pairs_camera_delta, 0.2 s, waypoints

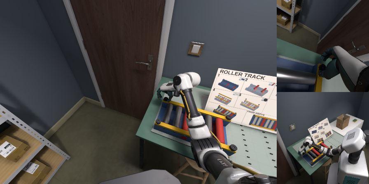R 163 42 743, 1 71 71, -79 -43 43, 39, tips 8 17 125, 24 71 125, 6 71 125, -10 40 66, -22 39 59. Base. Camera 653, 0 -71 -71

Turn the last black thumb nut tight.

position x=+10 y=+4 z=-2 rotation rx=-0.1 ry=-0.1 rz=+0.2 grip=-6 thumb thumb_x=+9 thumb_y=+7 thumb_z=+0 index index_x=-1 index_y=-1 index_z=+0 middle middle_x=+0 middle_y=-1 middle_z=+0 ring ring_x=+0 ring_y=+0 ring_z=+0 little little_x=+0 little_y=+0 little_z=+0 | base forward=+0 left=+0 turn_left=+0.0
